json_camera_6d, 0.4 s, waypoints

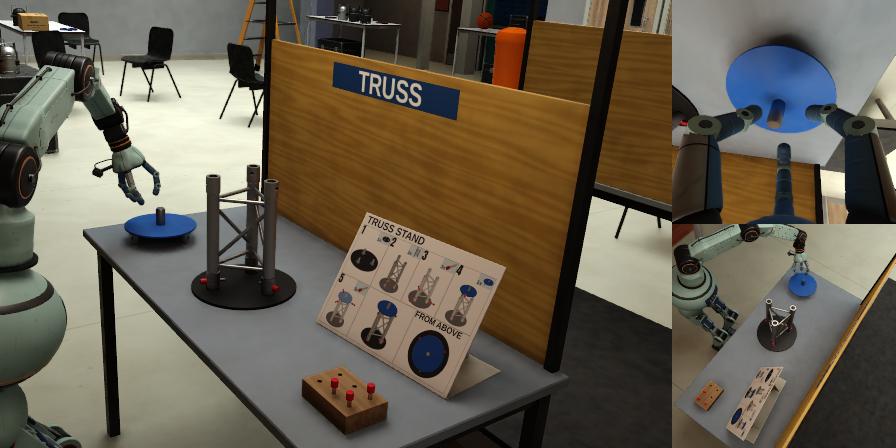R -555 -80 2042, 30 88 37, -6 -37 93, 56, tips 0 -36 146, 31 18 146, -31 18 147. Base. Camera 1484, 6 -94 -33
{"arm": {"position": [-0.555, -0.080, 2.042], "rotation": [-0.953, 0.298, 0.053, -0.062, -0.366, 0.928], "gripper": 0.056, "thumb": [0.000, -0.036, 0.146], "index": [0.031, 0.018, 0.146], "middle": [-0.031, 0.018, 0.147]}, "base": [0.000, 0.000, 0.000]}

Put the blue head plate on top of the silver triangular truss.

{"arm": {"position": [-0.508, -0.090, 2.040], "rotation": [-0.968, 0.029, -0.248, -0.242, -0.341, 0.908], "gripper": 0.057, "thumb": [0.000, -0.036, 0.146], "index": [0.032, 0.018, 0.147], "middle": [-0.032, 0.018, 0.147]}, "base": [0.000, 0.000, 0.000]}
